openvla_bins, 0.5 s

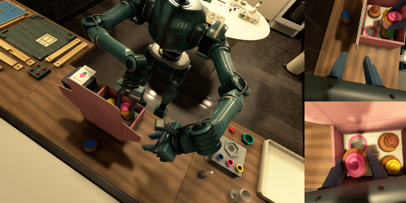R -116 30 647, -28 79 55, -93 -37 6, 50. L -10 137 512, -65 23 72, 46 -64 62, 36. Base. Camera 715, 16 -50 -85

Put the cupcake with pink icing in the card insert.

103 180 155 128 128 128 114 128 128 128 128 128 128 83 128 128 128
